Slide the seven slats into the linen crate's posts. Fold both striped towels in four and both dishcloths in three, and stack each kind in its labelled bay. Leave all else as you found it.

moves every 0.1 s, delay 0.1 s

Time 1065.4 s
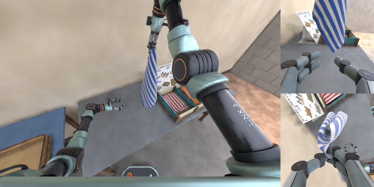C548 R515554390486596524497524403000t500499643i512500646m488502646e540541311 L462662366584531545547500412029t500524645i512477646m488477647e422626263 E500548

hold
R501499498499504501500
R501499498499509502500
R500499498498514503500
R500500498497519505500
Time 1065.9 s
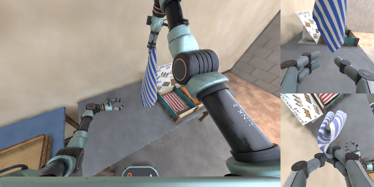C548 R515554390486596524488522403000t500499643i512501646m488502646e540541311 L462662366584531545547500412029t500524645i512477646m488477647e422626263 E500548

R500499498497525506500
R501499499496530507500
R501499499495532508500
R501499498495532508500
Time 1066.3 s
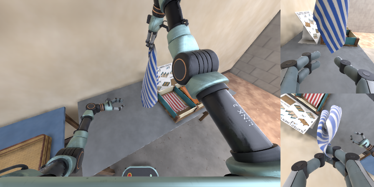C548 R515554390486596524451514414000t500498643i512501646m488501646e540541311 L462662366584531545547500412029t500524645i512477646m488477647e422626263 E500548

R501499498496533508500
R500499498496532508500
R500500498495532508500
R500499498495531508500
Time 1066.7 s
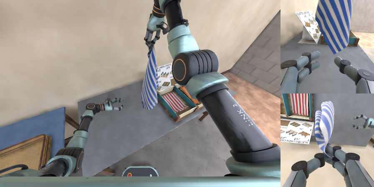C548 R515554390486596524416501446000t500499643i512502646m488500646e540541311 L462662366584531545547500412029t500524645i512477646m488477647e422626263 E500548

R501499498495532508500
R501499498495532508500
R501499498495532508500
R501499498496532508500
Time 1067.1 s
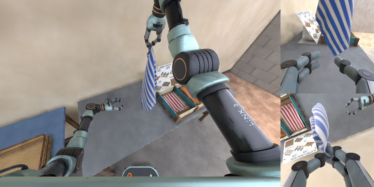C548 R515554390486596523401488490000t500499643i512502646m488499645e540540311 L462662366584531545547500412029t500524645i512477646m488477647e422626263 E500548

R501499498496532508500t500523485
R500500498495532508500
R500499499495532508500
R500499499495532508500
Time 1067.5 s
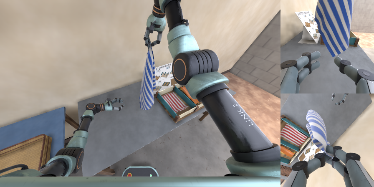C548 R515555390486596524409478536000t500499643i512503646m488499645e540541311 L462662366584531545547500412029t500524645i512477646m488477647e422626263 E500548

R501499498495533508500
R501499498496532508500
R501499498496532508500
R500500498495532508500
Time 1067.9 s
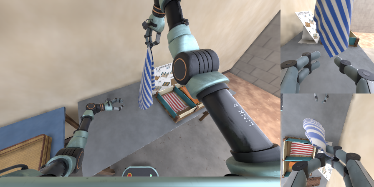C548 R515554390486596524438473574000t500500642i512503647m488498645e540540311 L462662366584531545547500412029t500524645i512477646m488477647e422626263 E500548

R500499498495532508500
R500499498496532508500
R501499498496532508500
R501500498495532508500
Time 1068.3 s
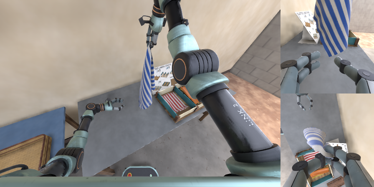C548 R515554390486596524482474595000t500500642i512503647m488497645e540541311 L462662366584531545547500412029t500524645i512477646m488477647e422626263 E500548

R501499499495532508500i500476486
R501499499496532508500m500483489
R501499498496532508500
R500499498496532508500
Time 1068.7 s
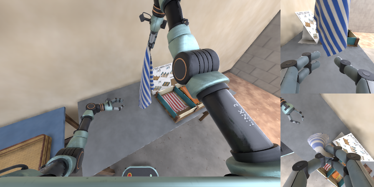C548 R515554390486596524530481594000t500500642i512504647m488497645e540540311 L462662366584531545547500412029t500524645i512477646m488477647e422626263 E500548

R500499498495532508500
R500499498495532508500
R501499498496532508500
R501499498496532508500
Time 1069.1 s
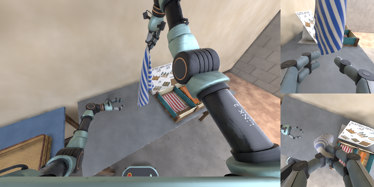C548 R515554390486596523570493571000t500500642i512504647m488497645e540540311 L462662366584531545547500412029t500524645i512477646m488477647e422626263 E500548

R501500498496532508500
R500499499496532508500
R500499499496528507500
R500499498496524506500
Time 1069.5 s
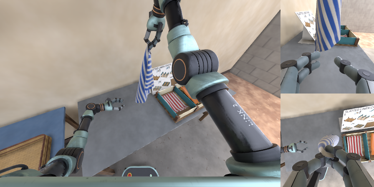C548 R515554390486596524595505532000t500500642i512504647m488497645e540541311 L462662366584531545547500412029t500524645i512477646m488477647e422626263 E500548

R501499498498518505500
R501499498499512503500
R501500498499506502500
hold
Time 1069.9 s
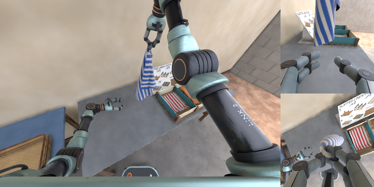C548 R515555390486596524599512509000t500500642i512504647m488497645e540541311 L462662366584531545547500412029t500524645i512477646m488477647e422626263 E500548

hold
hold
hold
hold
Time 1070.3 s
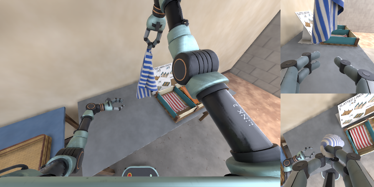C548 R515555390486596524599513509000t500500642i512504647m488497645e540541311 L462662366584531545547500412029t500524645i512477646m488477647e422626263 E500548

hold
hold
hold
hold
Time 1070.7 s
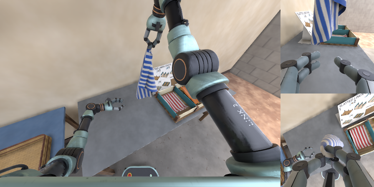C548 R515555390486596524599512509000t500500642i512504647m488497645e540541311 L462662366584531545547500412029t500524645i512477646m488477647e422626263 E500548

hold
hold
hold
hold
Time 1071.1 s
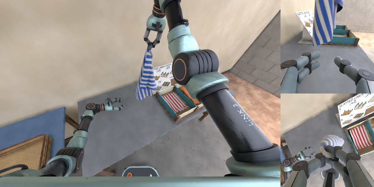C548 R515555390486596524599512509000t500500642i512504647m488497645e540541311 L462662366584531545547500412029t500524645i512477646m488477647e422626263 E500548

hold
hold
hold
hold
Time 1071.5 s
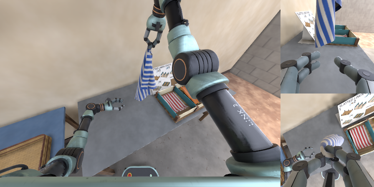C548 R515555390486596524599512509000t500500642i512504647m488497645e540541311 L462662366584531545547500412029t500524645i512477646m488477647e422626263 E500548

hold
hold
hold
hold
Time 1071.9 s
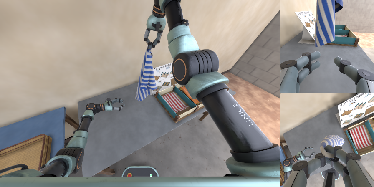C548 R515555390486596524599512509000t500500642i512504647m488497645e540541311 L462662366584531545547500412029t500524645i512477646m488477647e422626263 E500548

hold
hold
hold
hold
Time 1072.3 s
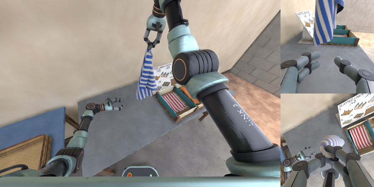C548 R515555390486596524599512509000t500500642i512504647m488497645e540541311 L462662366584531545547500412029t500524645i512477646m488477647e422626263 E500548

hold
hold
hold
hold
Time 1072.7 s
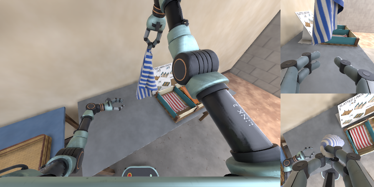C548 R515555390486596524599512509000t500500642i512504647m488497645e540541311 L462662366584531545547500412029t500524645i512477646m488477647e422626263 E500548

hold
hold
hold
hold
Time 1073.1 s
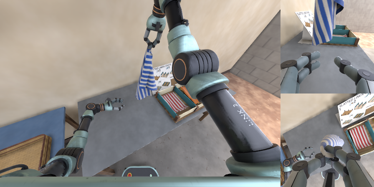C548 R515555390486596524599512509000t500500642i512504647m488497645e540541311 L462662366584531545547500412029t500524645i512477646m488477647e422626263 E500548

hold
hold
hold
hold
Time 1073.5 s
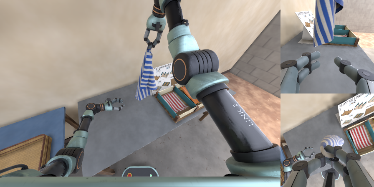C548 R515555390486596524599512509000t500500642i512504647m488497645e540541311 L462662366584531545547500412029t500524645i512477646m488477647e422626263 E500548

hold
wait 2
L504493500501501499500
L508486502501501498500
L512478505502502496500
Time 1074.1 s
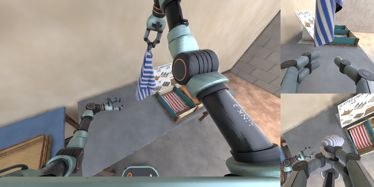C548 R515555390486596524599512509000t500500642i512504647m488497645e541541311 L463661366584530545547500412029t500524645i512477646m488477647e423626263 E500548

L516472506503503495500
L518468506503503495500
L519467506503503495500
L518467507503503494500
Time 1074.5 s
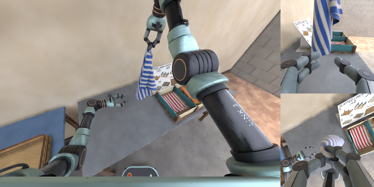C548 R515555390486596524599512509000t500500642i512504647m488497645e540541311 L469651369588523542544500410029t500524645i512477646m488477647e425626265 E500548

L518468507503503494500
L519467507503503494500
L518469506502503494500
L514475505502502495500
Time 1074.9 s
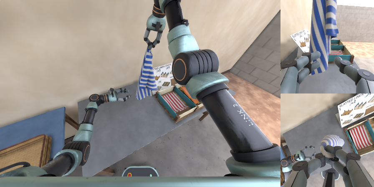C548 R515555390486596524599512509000t500500642i512504647m488497645e540541311 L476639372590515540540500408029t500524645i512477646m488477647e429625270 E500548

L509483503502501497500
L505490500501501499500
hold
hold
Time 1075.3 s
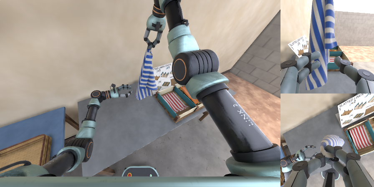C548 R515555390486596524599512509000t500500642i512504647m488497645e540541311 L481629374592509537538500407029t500524645i512477646m488477647e431624272 E500548

hold
hold
hold
hold
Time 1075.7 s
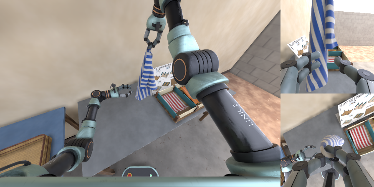C548 R515555390486596524599512509000t500500642i512504647m488497645e540541311 L481629374592509537537500407029t500524645i512477646m488477647e431624272 E500548

hold
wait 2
R501497499503500499500
R501496500505499499500
R501494501508497499500
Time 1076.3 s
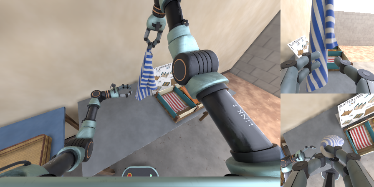C548 R515554390486596525599512509000t500500642i512504647m488497645e540542311 L481629374592509537537500407029t500524645i512477646m488477647e431624272 E500548

R502492502511495499500
R502491503515494498500
R503490504517493497500
R502489504517492496500
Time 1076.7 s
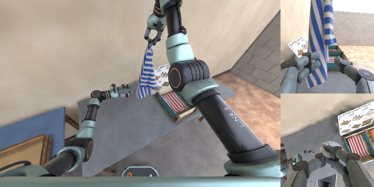C548 R516551392486591539598508517000t500500642i512504647m488497645e539551312 L481629374592509537537500407029t500524645i512477646m488477647e431624272 E500548

R502489503516491495500
R502489503515489493500
R503489504513488491500
R503489504511488490500
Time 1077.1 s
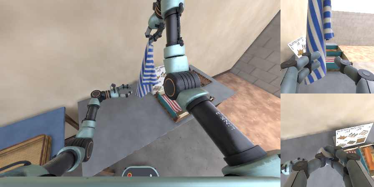C548 R516547395486581557595495531000t500501642i512503647m488497645e537560311 L481629374592509537537500407029t500524645i512477646m488477647e431624272 E500548

R502489503511488490500
R502489503512487490500
R502489503512487489500
R503490503511487489500
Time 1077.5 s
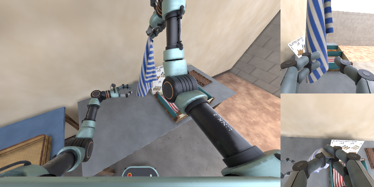C548 R517542397485572567586475545000t500501642i512503647m488497644e536563310 L481629374592509537537500407029t500524645i512477646m488477647e431624272 E500548

R503489503511487490500
R503490503511488490500
R502491503510488488500
R501490503510489487500
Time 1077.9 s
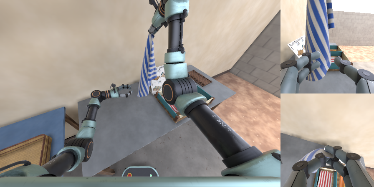C548 R518538399483564575571455554000t500501642i512503647m488497645e537566310 L481629374592509537537500407029t500524645i512477646m488477647e431624272 E500548

R501489503510489486500
R501490503509490485500
R502491503509490485500
R502491502509490485500
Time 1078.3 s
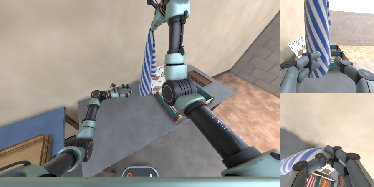C548 R519534401483556581550435556000t500501642i512503646m488497645e537566310 L481629374592509537537500407029t500524645i512477646m488477647e431624272 E500548

R503491502509490485500
R502491503509491485500
R502492503508491485500
R501492502508490485500
